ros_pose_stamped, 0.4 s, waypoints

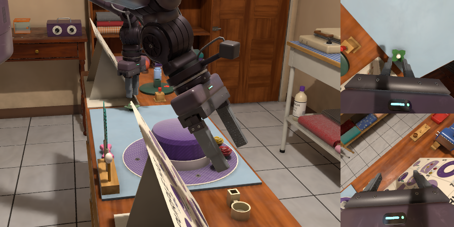R 611 -305 244, 52 -23 -82, -42 -91 0, 89. L 369 500 72, 0 -1 -100, -47 -88 0, 28. Base. Camera 517 -929 546, -1 93 -36, 100 2 2
right_pose: {position: {x: 0.6110, y: -0.3046, z: 0.2442}, orientation: {x: 0.933, y: -0.204, z: 0.290, w: 0.062}}
right_gripper: {position: 0.0895}
left_pose: {position: {x: 0.3692, y: 0.4998, z: 0.0720}, orientation: {x: 0.970, y: -0.244, z: 0.001, w: 0.002}}
left_gripper: {position: 0.0283}
base: {forward: 0.0000, left: 0.0000, turn_left: 0.000}

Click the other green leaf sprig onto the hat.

right_pose: {position: {x: 0.6109, y: -0.3048, z: 0.2442}, orientation: {x: 0.933, y: -0.204, z: 0.290, w: 0.061}}
left_pose: {position: {x: 0.3676, y: 0.4972, z: 0.0407}, orientation: {x: 0.970, y: -0.244, z: 0.001, w: 0.001}}
base: {forward: -0.0001, left: 0.0000, turn_left: 0.000}
